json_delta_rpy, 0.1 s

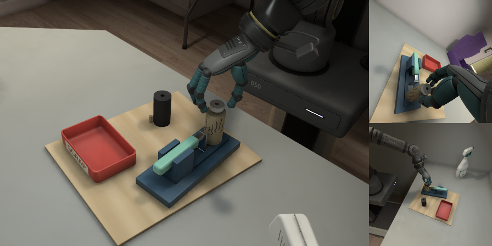R 478 43 870, -1 1 -100, 75 -66 -2, 33, tips 13 17 104, 20 62 105, 5 63 105. Camera 918 315 1259, -61 -46 -65, -65 76 6

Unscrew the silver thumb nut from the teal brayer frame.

{"arm": {"position": {"x": 0.5, "y": 0.0, "z": -0.4}, "rotation": {"roll": -0.1, "pitch": -0.4, "yaw": -12.2}, "grip": 0.42}}
